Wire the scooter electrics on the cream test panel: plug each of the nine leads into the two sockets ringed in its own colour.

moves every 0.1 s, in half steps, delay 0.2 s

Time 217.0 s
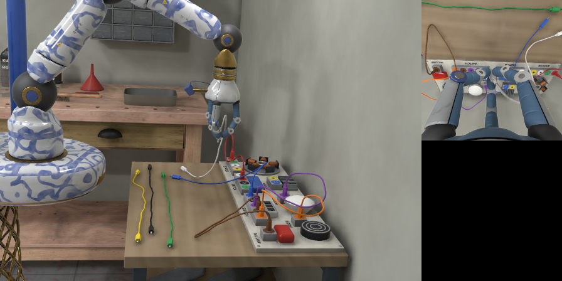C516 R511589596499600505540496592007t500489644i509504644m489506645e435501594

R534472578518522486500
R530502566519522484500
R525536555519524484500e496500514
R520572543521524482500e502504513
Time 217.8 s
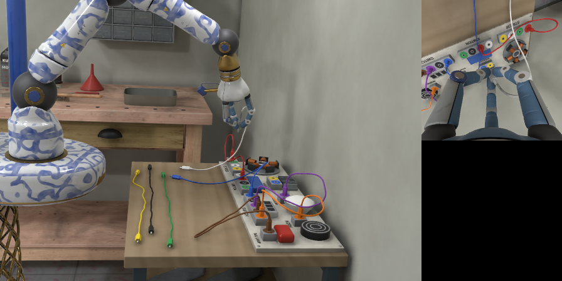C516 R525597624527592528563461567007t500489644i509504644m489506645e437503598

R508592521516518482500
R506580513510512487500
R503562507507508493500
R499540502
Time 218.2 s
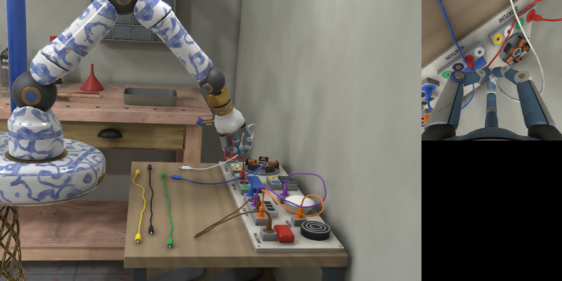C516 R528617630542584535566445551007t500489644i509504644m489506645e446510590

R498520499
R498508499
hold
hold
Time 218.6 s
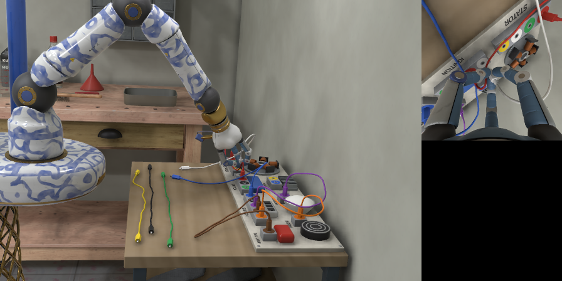C516 R528624631545582536566442548007t500490644i509504644m489506645e450514585

hold
hold
R498508499496500507500
R497512501491500515500
R498510503487500518500
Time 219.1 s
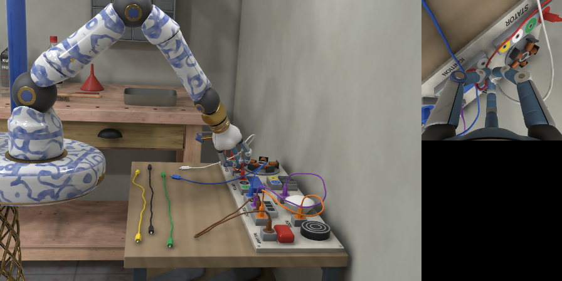C516 R528624631545582536566443549007t500490644i509504644m489506645e450514588

R500508500487500518500
R504508498
R507510500
R504510500499500502500
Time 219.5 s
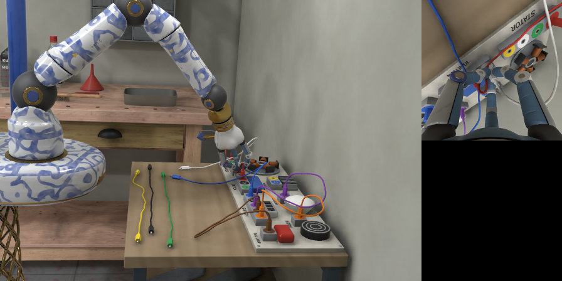C516 R527627631534590529572456553006t500490644i509504644m489506645e449515603

R500508500
R499512502
R500514500
hold
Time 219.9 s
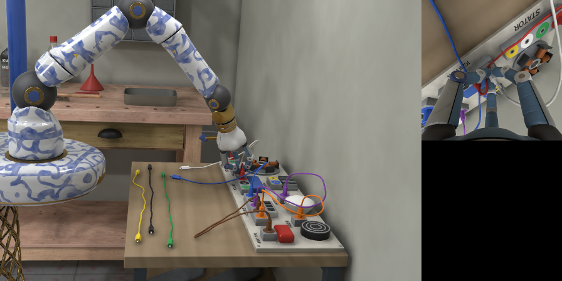C516 R528628631533590528573457553006t500490644i509505644m489506645e450516604

hold
R500516500
R502522501t500522485i470483473m532482472
R501526503t500523484i468482471m534480470
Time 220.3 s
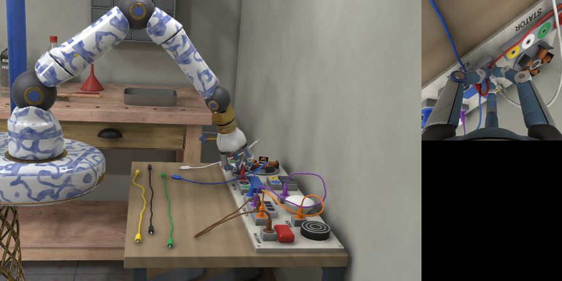C516 R528629631533590528573456553006t500490643i509505644m489506645e451517603

R500526504i468481471m534480469
R498524503
R499524502
hold
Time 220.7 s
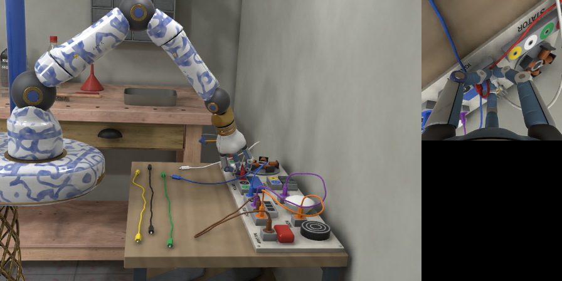C516 R528630631534590528573456553005t500492642i509506644m489507645e451517603

R501522503
hold
hold
hold
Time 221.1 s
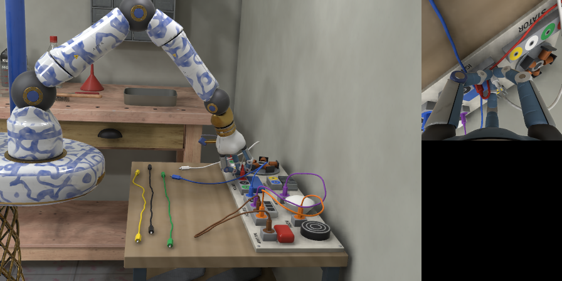C516 R528631630534590528572456553005t500493641i509506644m489508645e451517603

hold
R502518504
R503518507
R502522508
R499526509
R499528506
R498528503
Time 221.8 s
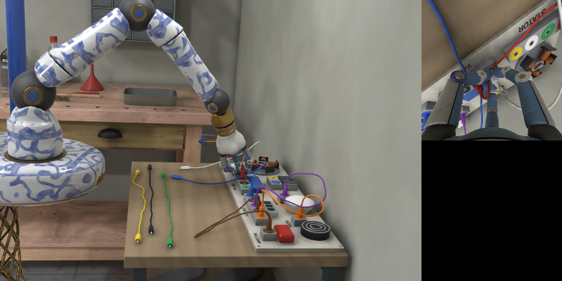C516 R528631631534590528573456553005t500493641i509507644m489508645e451518603

R500526504
R501526506
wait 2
R501514503
R500504500t500518489m533478470
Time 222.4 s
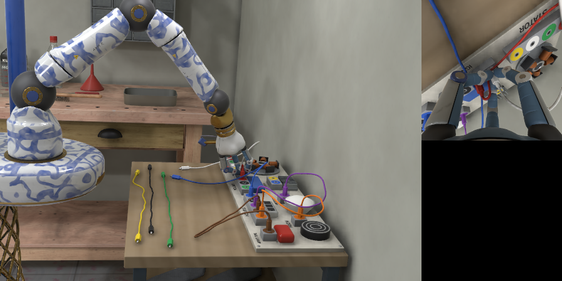C516 R528631630534590528572456553005t500495640i509507644m490509645e452518603

R500504500t500511494i476484481m525483480
Rt500497502i493495495m508493494
Rt500487505i507503501m494502500
Rt500485506i509504502m492503501
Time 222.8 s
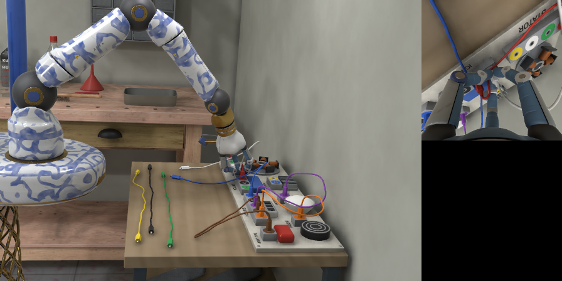C516 R528631630533590528573457553005t500493641i510506645m489508645e451517603

Rt500483507i510504502m492503501
Rt500481508i506503502
Rt500479508i501501500m499500500
R498508499t500476508i500501500m500500501
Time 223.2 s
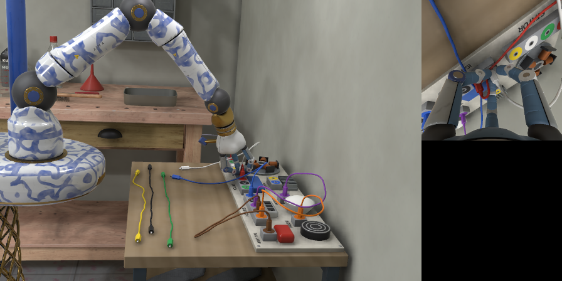C516 R528630631533590528573457553018t500491641i518510646m482511646e451517603

R498506499t500474509
R497504498t500472509
Rt500472508
R497508498t500475506m500500499
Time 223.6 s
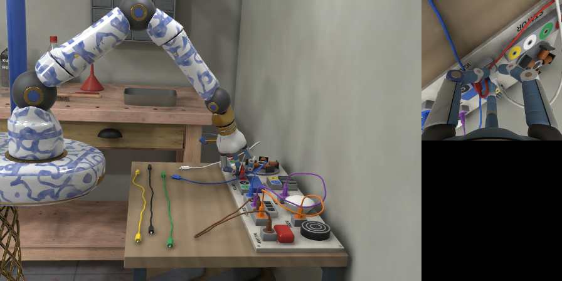C516 R528630631533590528573456553024t500484644i519511647m481511647e451517603

Rt500475506
Rt500476506
Rt500476506
Rt500476506
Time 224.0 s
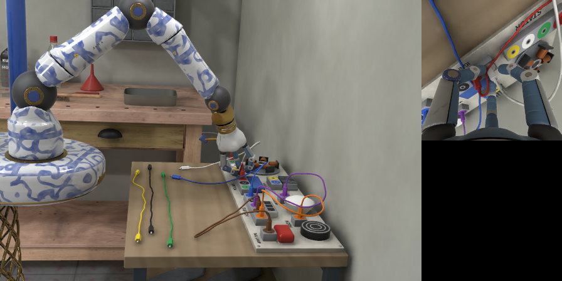C516 R528629631533590528573456553027t500479646i519511647m481511646e450516603

Rt500489504i498498500m502499500
R499510497t500500502i496497500m504498500
R499504497t500503501
Rt500503501i495497500m504498500
R502502501t500504501i495498500m504498500
Rt500504501i495498500
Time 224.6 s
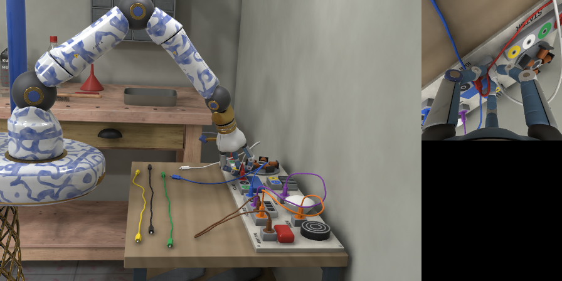C516 R528629630533590528573457553020t500482646i516509647m484509646e450516603

Rt500504500i495497500m504498500
R500504500t500505500i499499500m504498500
R502508501m500499500
R503514502t500509496i488493493m510494494
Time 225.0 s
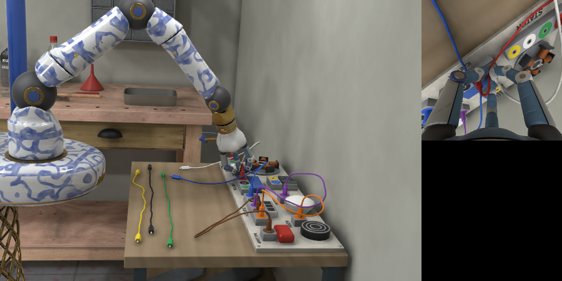C516 R528629630533590528573457553013t500486647i512507648m487508647e450516603

R505520503t500519489i474485482m524486483
R504522505t500527481i463478468m534480470
R502522504t500528480i462477464m536478467
R502520504
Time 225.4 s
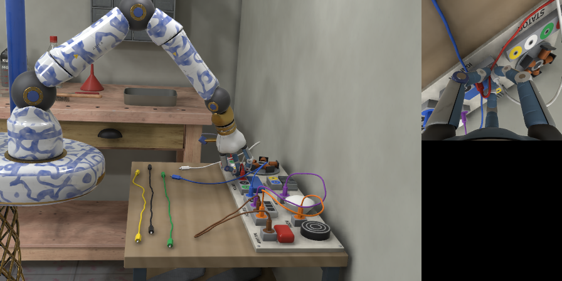C516 R528630630533590528573457553008t500491645i511507647m489508646e451517603

R502520501i462478465
R503518502t500524483
R505516503m534483470e505510510
hold
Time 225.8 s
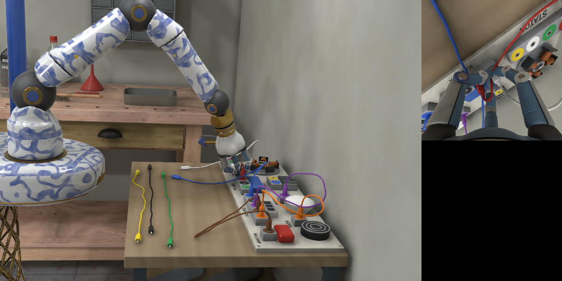C516 R528631630533590528573456553003t500495642i511507646m490503644e452517602

hold
hold
R505508503
R505502503t500522484i463478466
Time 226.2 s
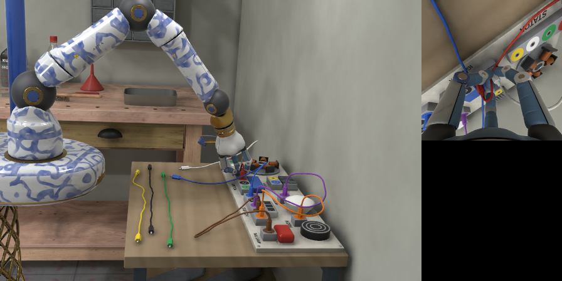C516 R528631630533590528573456553003t500495642i510507646m490503644e451517603

R505500503t500515490i471483476m527488480
Rt500499499i489493492m510498495
Rt500488504i504502500m496506502
Rt500486504i506504500m494508502
